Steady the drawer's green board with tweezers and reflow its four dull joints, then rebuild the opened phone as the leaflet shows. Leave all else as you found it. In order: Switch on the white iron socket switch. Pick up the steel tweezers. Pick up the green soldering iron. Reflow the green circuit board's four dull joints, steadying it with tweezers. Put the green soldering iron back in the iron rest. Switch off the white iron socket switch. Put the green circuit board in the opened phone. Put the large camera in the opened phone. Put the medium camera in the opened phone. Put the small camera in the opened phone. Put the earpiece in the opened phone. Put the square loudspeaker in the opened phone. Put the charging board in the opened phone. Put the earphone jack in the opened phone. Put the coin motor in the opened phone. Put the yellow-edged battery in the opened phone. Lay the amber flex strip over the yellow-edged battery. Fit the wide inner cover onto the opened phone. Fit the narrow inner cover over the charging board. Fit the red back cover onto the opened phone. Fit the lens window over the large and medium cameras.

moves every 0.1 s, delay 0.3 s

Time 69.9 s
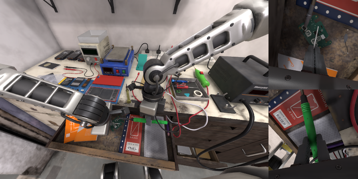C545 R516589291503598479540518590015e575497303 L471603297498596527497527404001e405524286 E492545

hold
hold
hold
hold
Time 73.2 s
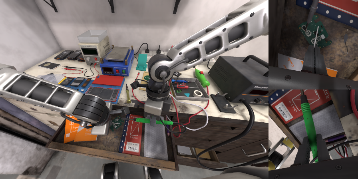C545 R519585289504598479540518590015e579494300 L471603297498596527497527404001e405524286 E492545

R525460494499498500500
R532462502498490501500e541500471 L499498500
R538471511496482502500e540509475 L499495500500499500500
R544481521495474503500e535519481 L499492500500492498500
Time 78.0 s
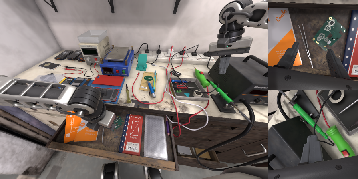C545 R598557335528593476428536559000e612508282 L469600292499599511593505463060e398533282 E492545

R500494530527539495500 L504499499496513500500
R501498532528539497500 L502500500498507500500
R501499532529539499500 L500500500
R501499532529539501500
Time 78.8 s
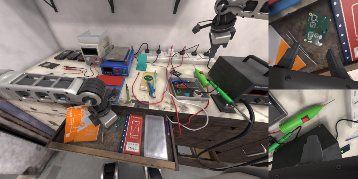C545 R598551361536592516536470588000e607504286 L472600292500600500574499432060e401532284 E492545

R510511526531535512500
R512513525531534515500
R512513525532533516500
R513513524532532518500
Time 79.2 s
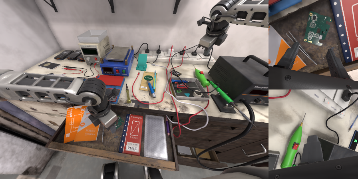C545 R601553374539585536578448536000e606506288 L472600292501600500574500432060e401532284 E492545

R512513525531530520500
R513514526529527519500e498510506
R514515527524522516500e494511510
R513513524515514510500e492511510
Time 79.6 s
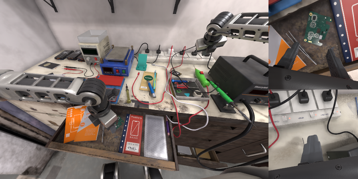C545 R606559385541574553591469473000e608512288 L472600292501600500574500432060e401532284 E492545

R511512518507506504500e491508511
R506506510503502501500e494504507
hold
R500500500
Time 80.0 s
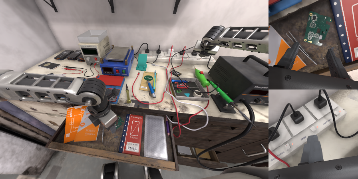C545 R612565396543565562583499444000e606517292 L472600292500600500574500432060e401532284 E492545

hold
R501501501
R505504505
R508507511
R512509516
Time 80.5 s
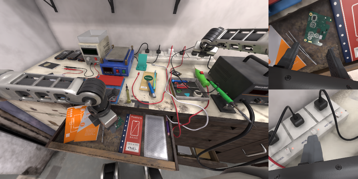C545 R612566397544564563582500443000e604518294 L472600292500600500574499432060e401532284 E492545

R513510517
R510511512
R505512506
R502512502
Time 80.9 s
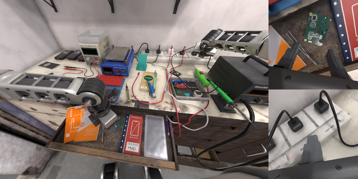C545 R617569403544564563582500443000e601520297 L472600292500600500574500432060e401532284 E492545

R500511501
R500507500
R500505501
R500498501
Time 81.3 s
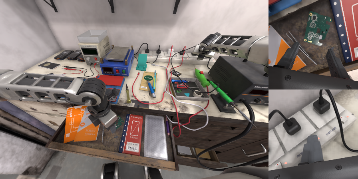C545 R619574405544564563582500443000e598524300 L472600292501600500574500432060e401532284 E492545

R499491500
R494484492
R488482484
R486486482
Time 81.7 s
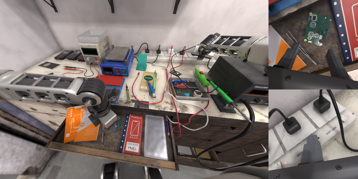C545 R618574405544564563582500443000e598524300 L472600292500600500574499432060e401532284 E492545

R488490484
R493494491
R498498497
hold
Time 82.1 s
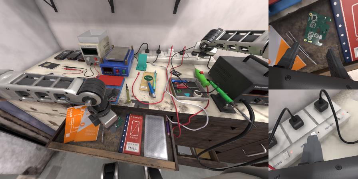C545 R613567399544564563582500443000e603519295 L472600292501600500574499432060e401532284 E492545

hold
R489488483493495500500 L504506504500500500497
R477476465485490500500 L508512509
R472469457482489500500e513479479 L510514510
R472472457482489500500 L510513509
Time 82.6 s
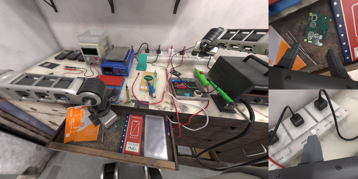C545 R612566397544564563582500443000e604518294 L472600292500600500574499432060e401532284 E492545

R472475456482488500500 L506511506
R473479453482487501500 L502508502
R472486450482487502500 L500505500
R472492447483487502500 L500503500
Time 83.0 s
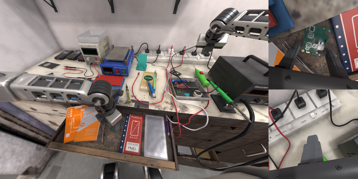C545 R602555381535577553590488458000e610511285 L476605296500600500574499432057e405536287 E492545

R471495447484486503500
R471496446484485505500e509499485 L500500500500500500491
R471496446485485506500e508499486
R471495446485485506500e507501488
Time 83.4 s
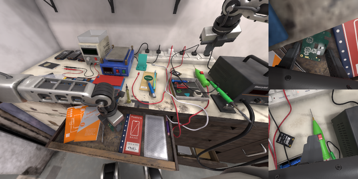C545 R590548360525589538596482480000e614509279 L476608296500600500574499432057e406537287 E492545

R471494446485485506500e505501491
R471494446485485505500e504500492
R471494446486485505500e503499494
R474495449486486505500e502499496
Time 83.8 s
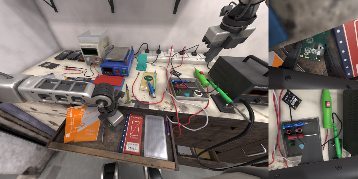C545 R578546337512597522599487505000e618509273 L476608296500600500574499432050e406537287 E492545

R484496467491491504500
hold
hold
R499500500499500500500
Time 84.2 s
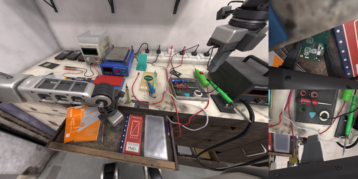C545 R566544314502600504596497528000e619509270 L476608296500600500574499432050e406537287 E492545

hold
hold
L500497500
L500493499
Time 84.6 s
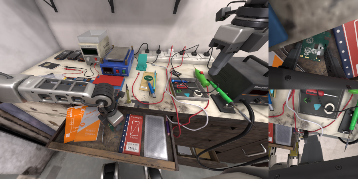C545 R564543311500600500595500531000e619509270 L476608296500600500574499432050e406537287 E492545

L499485497
L499475495
L499464495500499501500
L499456496500497501500e496474498
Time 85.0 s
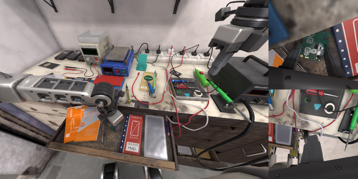C545 R564543311500600500595500531000e619509270 L476607296500600500574499432050e406537287 E492545

L498454497500492500500e495472496
R500500500 L496456501499487500500
L488468511498484500500
L480482522498482500500
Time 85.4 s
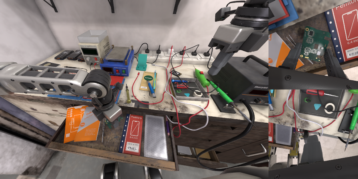C545 R564543311500600500595500531000e619509270 L476591294500600500575500434050e405528286 E492545

L473493532499480500500
L469498538499480501500
L468501539499481501500
L468502539499483500500
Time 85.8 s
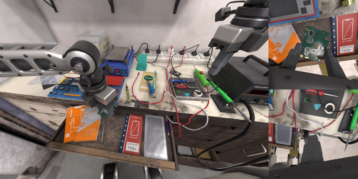C545 R564543311500600500595500531000e619509270 L471578299501600498588499452050e400521283 E492545

L471504535499487500500
L476505529500492500500
L485507519
L493508509
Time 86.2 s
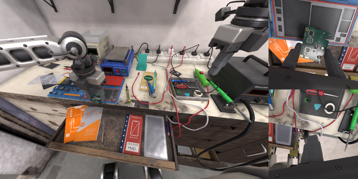C545 R564543311500600500595500531000e619509270 L457577315501600496598498479050e395522279 E492545

L498507503500500501500
L500504501
L500502500
hold
